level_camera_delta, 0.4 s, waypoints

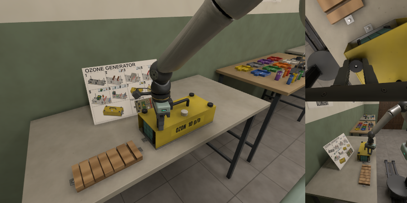R 24 395 488, 0 100 0, -17 0 99, 25. Base. Camera 511, -1 51 86, 100 1 0

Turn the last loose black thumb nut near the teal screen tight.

R500501501500499500513 B500500500
